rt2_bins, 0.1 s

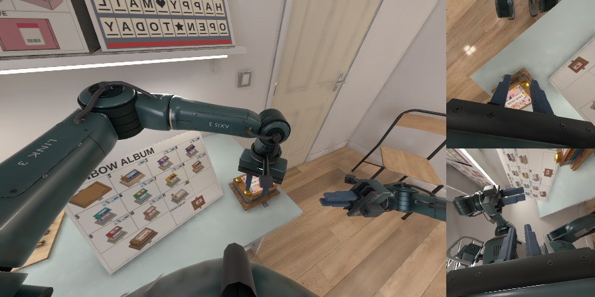R 359 -261 196, -11 99 2, 1 2 -100, 16. L 387 -74 187, -2 2 -100, 34 94 1, 36. Base. Head 4 39. Camera 115 6 556, 78 5 -63, 7 -100 0

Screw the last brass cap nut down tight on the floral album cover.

1 128 128 128 128 128 128 218 128 128 128 128 128 128 171 128 128 128 128 128
